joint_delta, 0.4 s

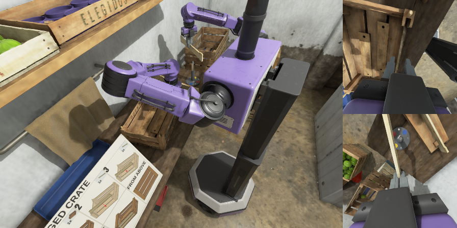R joints 77 64 118 98 -42 -137 -64, 508 -349 1082, -1 0 -100, 53 85 0, 6. L joints 122 30 57 128 -55 -73 35, 350 74 984, 0 0 -100, -95 -31 0, 28. Torso joints 801. Base. Camera -93 597 1628, 45 -50 -74, -80 -59 -10

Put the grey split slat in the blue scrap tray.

R500500500501500500502494 L480491486496466520504500 B500500500
